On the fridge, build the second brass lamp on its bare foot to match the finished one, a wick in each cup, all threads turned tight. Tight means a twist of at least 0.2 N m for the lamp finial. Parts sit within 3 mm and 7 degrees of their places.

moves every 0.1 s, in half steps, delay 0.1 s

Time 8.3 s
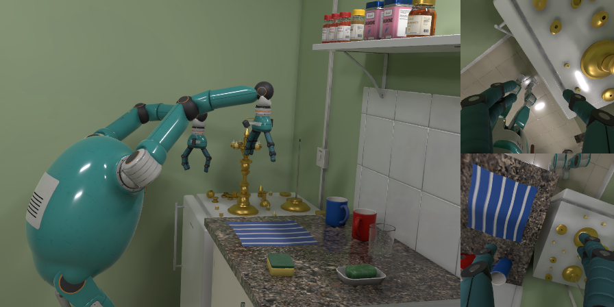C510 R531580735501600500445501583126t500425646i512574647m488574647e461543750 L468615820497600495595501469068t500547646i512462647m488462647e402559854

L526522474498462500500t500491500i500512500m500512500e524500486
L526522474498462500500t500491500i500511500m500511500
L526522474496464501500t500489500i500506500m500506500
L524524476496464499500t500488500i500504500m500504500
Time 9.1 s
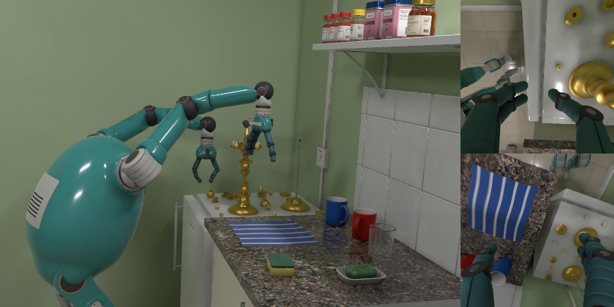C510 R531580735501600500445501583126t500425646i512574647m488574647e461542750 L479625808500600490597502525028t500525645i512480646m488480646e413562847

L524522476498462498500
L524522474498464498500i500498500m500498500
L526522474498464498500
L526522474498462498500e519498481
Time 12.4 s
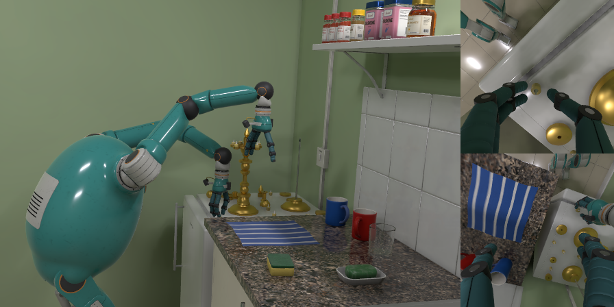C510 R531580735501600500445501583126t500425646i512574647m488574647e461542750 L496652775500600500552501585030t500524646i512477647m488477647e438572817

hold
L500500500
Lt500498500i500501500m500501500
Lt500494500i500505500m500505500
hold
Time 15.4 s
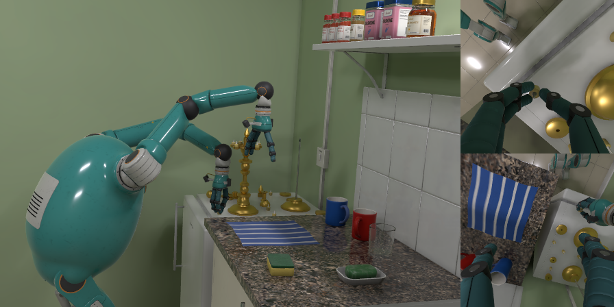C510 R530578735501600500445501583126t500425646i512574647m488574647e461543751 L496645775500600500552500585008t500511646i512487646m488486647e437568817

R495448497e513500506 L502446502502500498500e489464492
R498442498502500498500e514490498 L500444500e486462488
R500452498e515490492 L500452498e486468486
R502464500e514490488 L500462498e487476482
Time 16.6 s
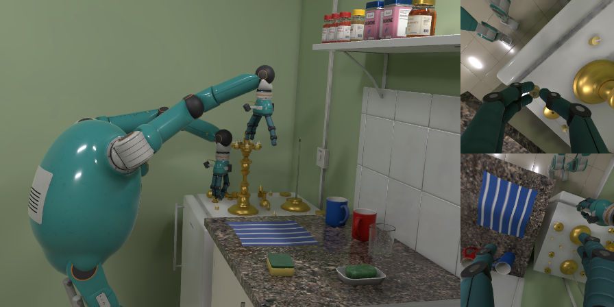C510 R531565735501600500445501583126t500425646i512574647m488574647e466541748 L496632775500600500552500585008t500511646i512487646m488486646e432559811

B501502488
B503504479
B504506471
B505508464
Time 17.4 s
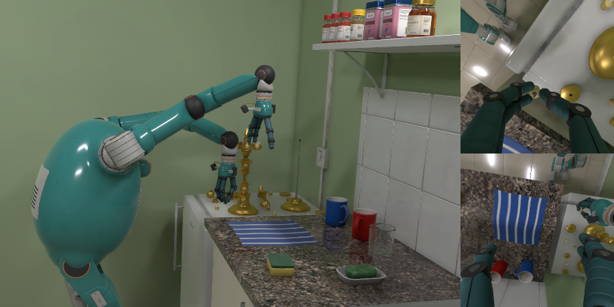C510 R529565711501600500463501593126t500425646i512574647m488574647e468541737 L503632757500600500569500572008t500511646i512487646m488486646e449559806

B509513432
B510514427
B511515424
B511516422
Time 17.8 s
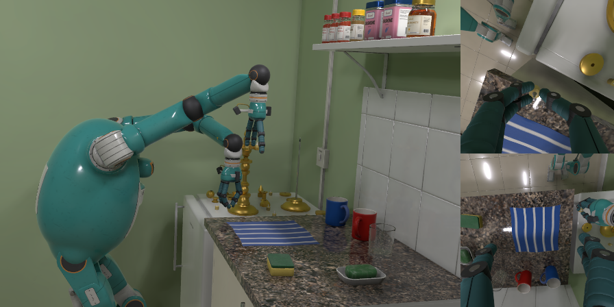C510 R521565686501600500485501599126t500425646i512574647m488574647e467541725 L506632737500600500583500556008t500511646i512487646m488486646e464559797

B511516420
B511516419
B511516419
B511516420
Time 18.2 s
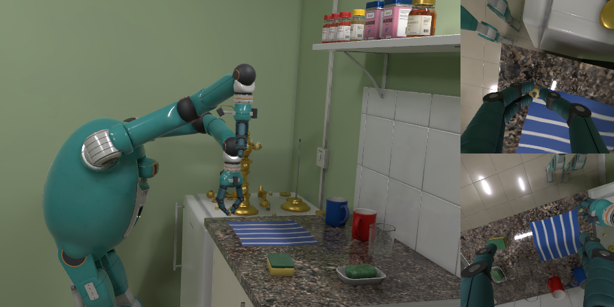C510 R506565661501600499510501600126t500425646i512574647m488574647e464541713 L504632714500600500594500533008t500511646i512487646m488486646e478559783

B510516422
B510515425
B510514428
B509513433
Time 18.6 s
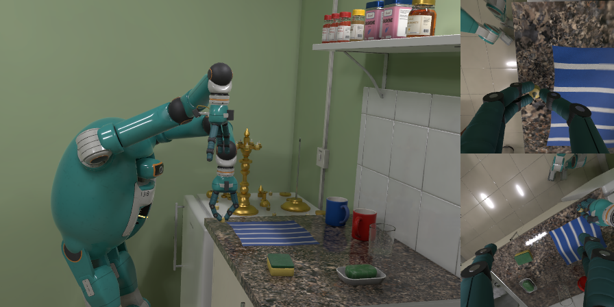C510 R487565642500600499532501595126t500425646i512574647m488574647e458541702 L498632694500600500599500511008t500511646i512487646m488486646e488559767

B508513438
B507512444
B507510450
B506509457
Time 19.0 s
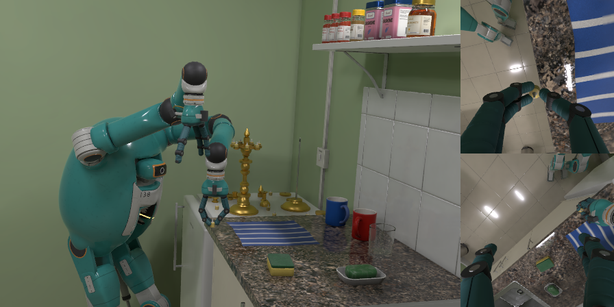C510 R470565631500600499549501587126t500425646i512574647m488574647e452541695 L490632681500600500600500493008t500511646i512487646m488486646e493559753

B505507464
B503505472
B502504481
R498500500 B501503489
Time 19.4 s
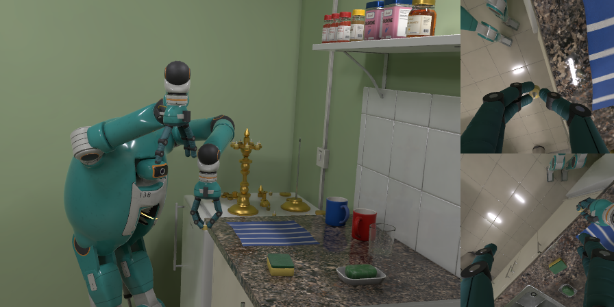C510 R461565626500600499556501583126t500425646i512574647m488574647e449541692 L485632674500600500599500484008t500511646i512487646m488486646e495559746

hold
hold
hold
hold
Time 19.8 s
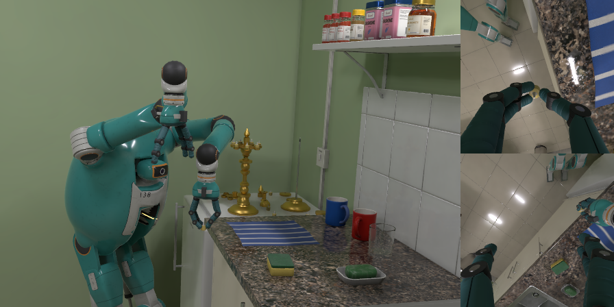C510 R460565626500600499557501582126t500425646i512574647m488574647e448541692 L484632673500600500599500483008t500511646i512487646m488486646e495559746

hold
hold
L503480518500498500500
L506458538500494500500
L509438555500492500500
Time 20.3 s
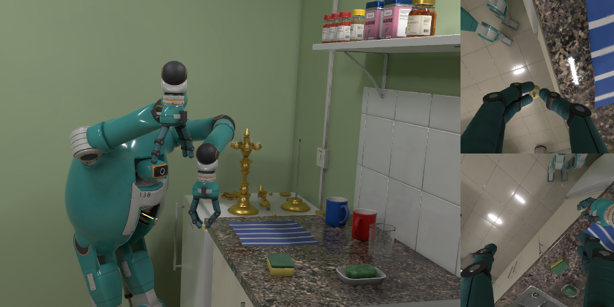C510 R460565626500600499557501582126t500425646i512574647m488574647e448541692 L485629676500600500599500485008t500511646i512487646m488486646e498555750

L509430567500492500500
L509424571500490500500
L509422571502490502500
L509422571502490502500
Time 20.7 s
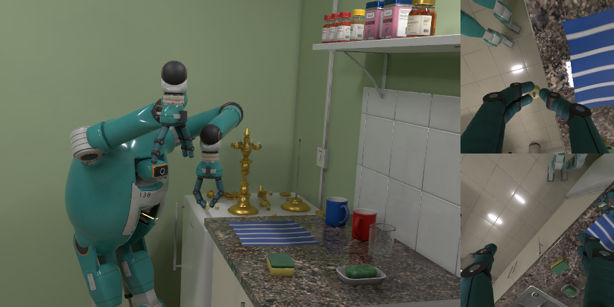C510 R460565626500600499557501582126t500425646i512574647m488574647e448541692 L487613691500600499600500492008t500511646i512487646m488486646e505542765

L509422571502490500500
L511424571502490500500
L509424571502490502500
L509422571500492502500
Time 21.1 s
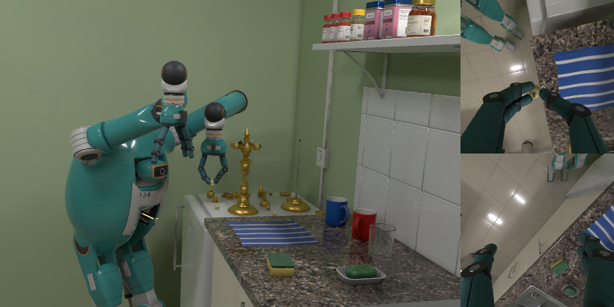C510 R460565626500600499557501582126t500425646i512574647m488574647e448541692 L490596706500600500600500500008t500511646i512487646m488486646e508533781

L511422571500490500500
L511424569502490500500
L511426571502490500500
L514430575502490500500e489474569
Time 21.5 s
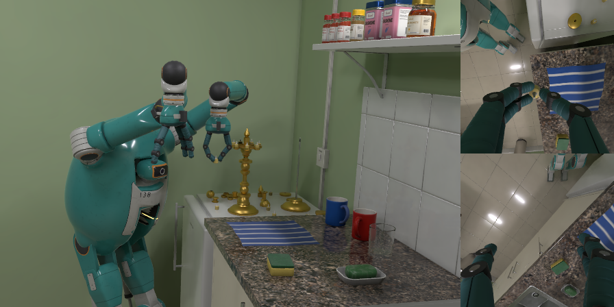C510 R460565626500600499557501582126t500425646i512574647m488574647e448541692 L492579722500600500600500507008t500511646i512487646m488486646e507526797

L523438577502492500500e489480571
L541466578502494502500
L557494578502494502500
L568522572
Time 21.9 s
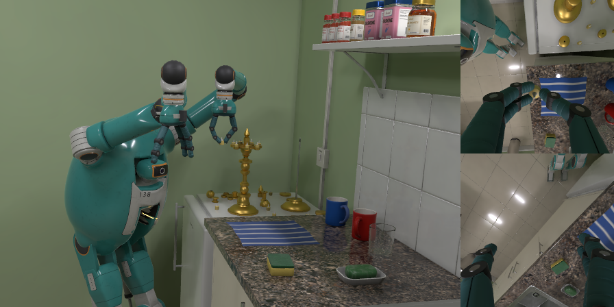C510 R460565626500600499557501582126t500425646i512574647m488574647e448541692 L499569739500600500599500513008t500511646i512487646m488486646e507526814

L571538565
L571546562
L571546562500498500500
L571546562
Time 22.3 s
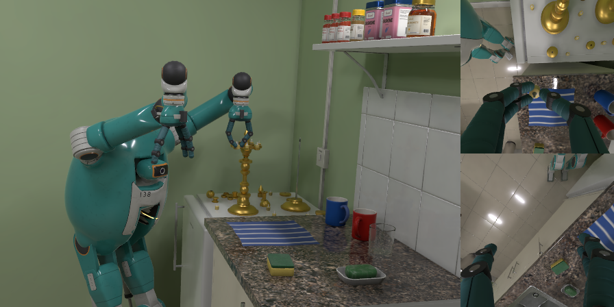C510 R460565626500600499557501582126t500425646i512574647m488574647e448541692 L515577754499600501599501514008t500512646i512487646m488486646e510535828

L570546560e495526547
L561540551
L547530541
L528516522
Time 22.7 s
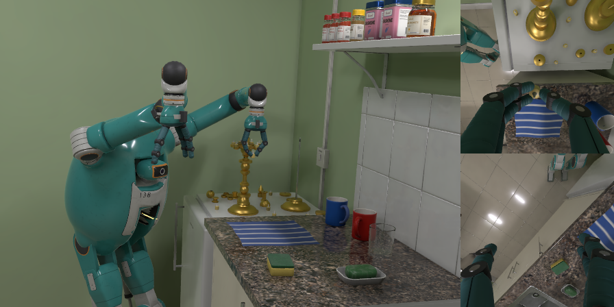C510 R460565626500600499557501582126t500425646i512574647m488574647e448541692 L529586766499600501599501515008t500512646i512487646m488486646e509540837

L509506507
L500500500502498500500
hold
hold
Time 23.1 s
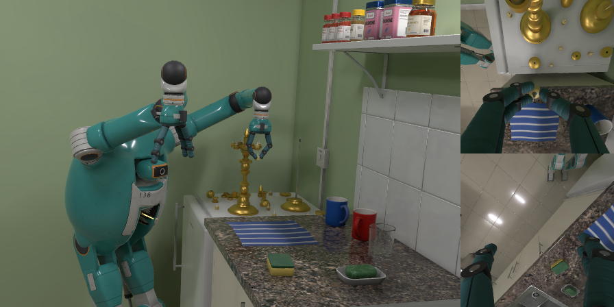C510 R460565626500600499557501582126t500425646i512574647m488574647e448541692 L532588768499600501599501515008t500512646i512487646m488486646e509541837

L519508517500502498500
L540518536498504498500
L555526554496504501500
L567530566496506501500
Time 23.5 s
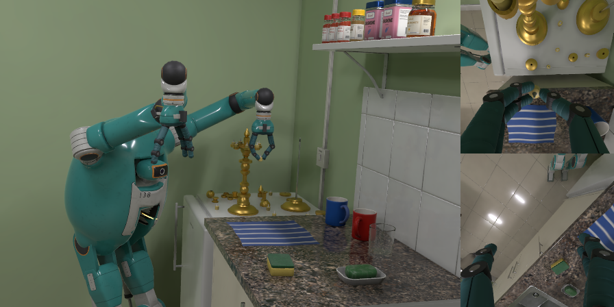C510 R460565626500600499557501582126t500425646i512574647m488574647e448541692 L538590773500600500599500514008t500511646i512487646m488486646e508544842

L570532572496506499500
L566534572496504499500
L553536579494500499500
L536538587491496497500
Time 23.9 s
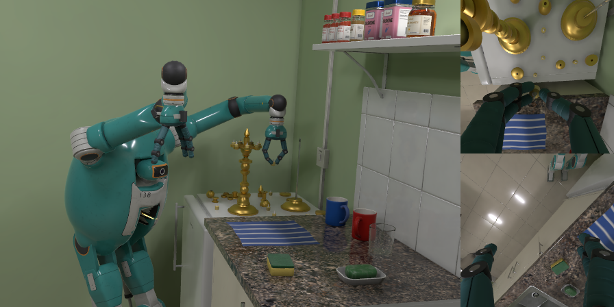C510 R460565626500600499557501582126t500425646i512574647m488574647e448541692 L553598788500600497599501510008t500512646i512487646m488486646e506549849

L517540594489492498500
L501542597489488498500
L489544595489486496500
L483544594487486496500
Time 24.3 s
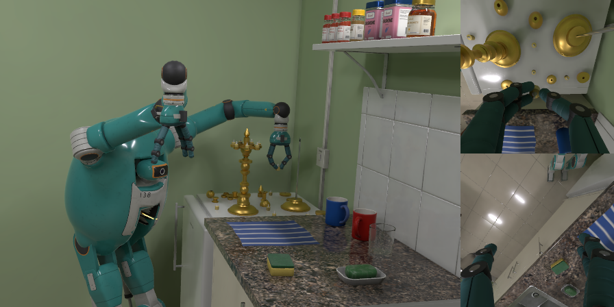C510 R460565626500600499557501582126t500425646i512574647m488574647e448541692 L556607809502599489599500517008t500512646i512487646m488486646e495552864

L483542594488486498500
L481542594488486498500e433516549
L477544593491486497500
L472544590496488499500
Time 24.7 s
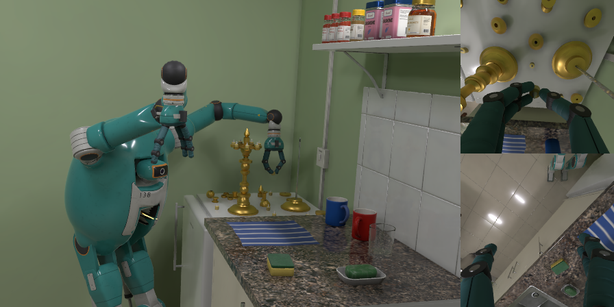C510 R460565626500600499557501582126t500425646i512574647m488574647e448540692 L552616830506598480596500528008t500512646i512487646m488486646e480556875

L464546589500490500500
L459544584504492501500
L454544580511494504500e452508518
L450544577513494506500e456508515
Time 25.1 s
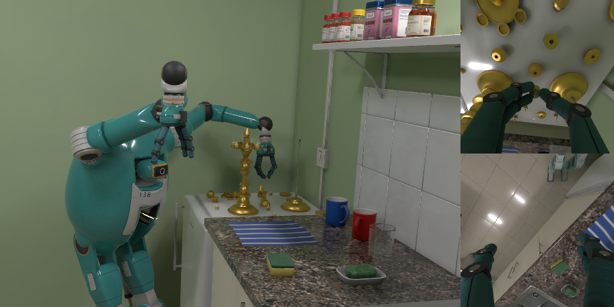C510 R460565626500600499557501582126t500425646i512574647m488574647e448541692 L544626850507598482594500535008t500512646i512487646m488486646e468557881

L447542575513496506500e458502513
L447542575515496506500e459498511
L447546575515496506500e463498508
L449544573515496506500
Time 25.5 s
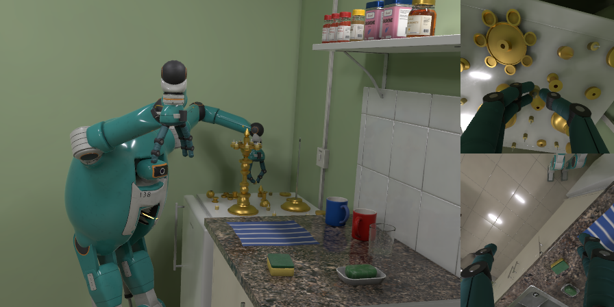C510 R460565626500600499557501582126t500425646i512574647m488574647e448541692 L532636867503600493593500538008t500512646i512487646m488486646e459557883

L459534559511496504500
L472524541509498503500e491482495
L485512523e501482494
L495502505502500502500
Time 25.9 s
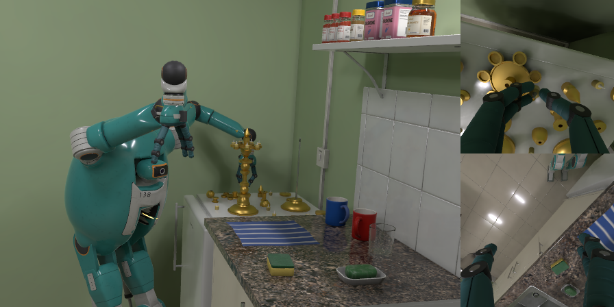C510 R460565626500600499557501582126t500425646i512574647m488574647e448541692 L524643879500600500592500539008t500512646i512487646m488486646e456554883

hold
L500500500
L500504500
L498520502e510494498
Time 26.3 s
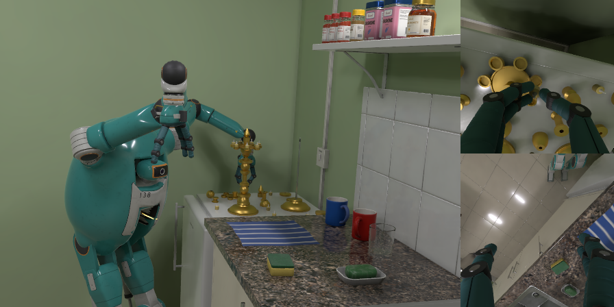C510 R460565626500600499557501582126t500425646i512574647m488574647e448541692 L524643879500600501592500539008t500512646i512487646m488486646e456554883

L497534505e517488495
L496532503e515492495
L498524502
L500514500
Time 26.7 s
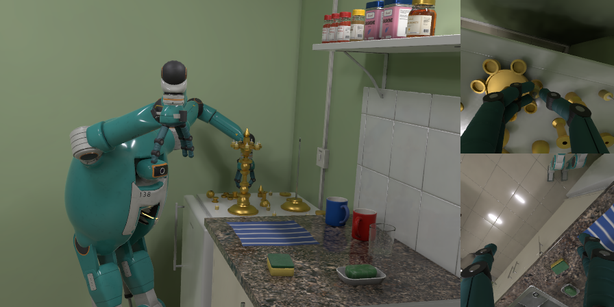C510 R460565626500600499557501582126t500425646i512574647m488574647e448541692 L523649880500600501592500540008t500512646i512487646m488486646e460553882

L500510500t500494497m500506498
Lt500498499i500501499m500502499
L500502500t500501500i500499500m500499500
L500502500t500502500i500498500m500498500
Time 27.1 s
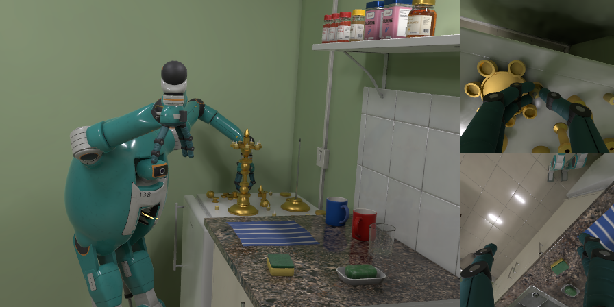C510 R460565626500600499557501582126t500425646i512574647m488574647e448541692 L523651880500600501592500539009t500512646i512487646m488485646e460553882

Lt500503500i500496500m500496500
Lt500504500i500495500m500495500
Lt500510499i500490500m500490500
Lt500508500i500494501m500493501
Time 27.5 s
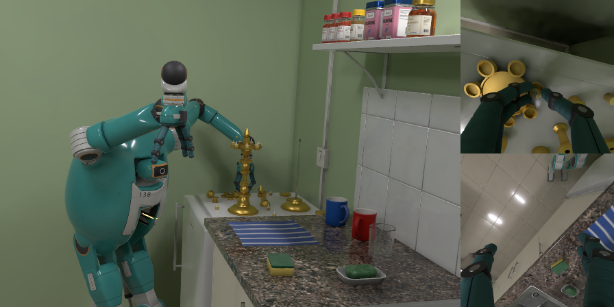C510 R460565626500600499557501582126t500425646i512574647m488574647e448541692 L523651880500600501592500539017t500516646i512483646m488482646e460553882

Lm500498501
L502494498t500503500i500498500m500499500
L504474489498502500500i500499500
L508460476498508498500
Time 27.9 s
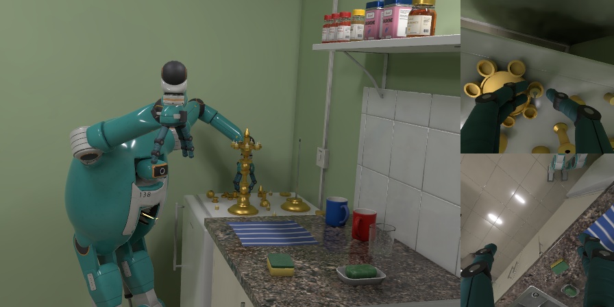C510 R460565626500600499557501582126t500425646i512574647m488574647e448541692 L524650879500600501592500539029t500523646i512478647m488477647e460553882

L520468448496516499500
L532484420492524499500e528508496
L540494406490528500500e541512493
L542496406490528500500e549510490
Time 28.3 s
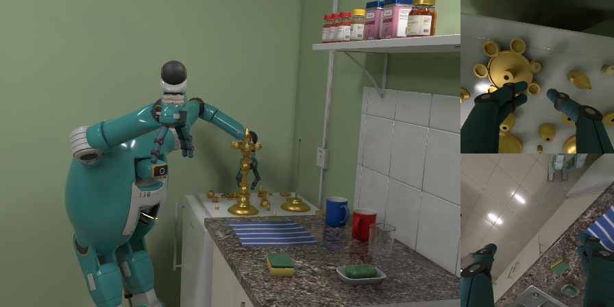C510 R460565626500600499557501582126t500425646i512574647m488574647e448541692 L529644866500600496597501526030t500524645i512477647m488477646e464553881

L542494408490526500500
L542494408490526500500
L542498408490526502500
L544504410492524501500
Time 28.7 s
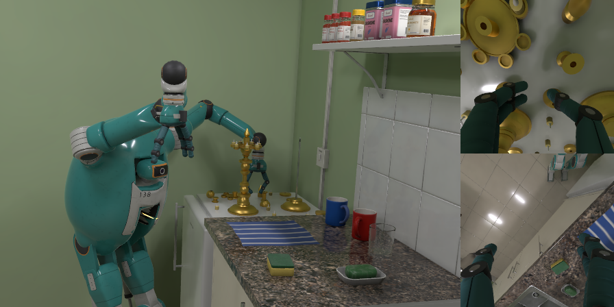C510 R460565626500600499557501582126t500425646i512574647m488574647e448541692 L538643845498599489600502506030t500524645i512477647m488476646e478554876

L544508410492524501500
L543510414494522501500
L535508429496518501500
L525506451496512501500
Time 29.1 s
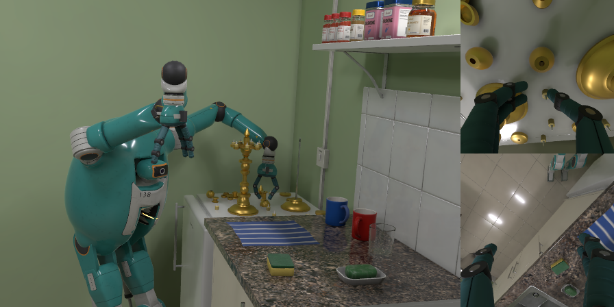C510 R460565626500600499557501582126t500425646i512574647m488574647e448541692 L547645825494599485599504488030t500524645i512477647m488476646e493556867

L510502476498506498500
hold
hold
hold
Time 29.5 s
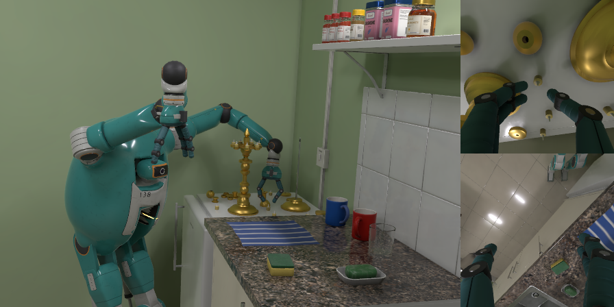C510 R460565626500600499557501582126t500425646i512574647m488574647e448541692 L549645821494599484599503484030t500524645i512477647m488476646e494556865

L502524502
L504544501
L502540502
L500524500
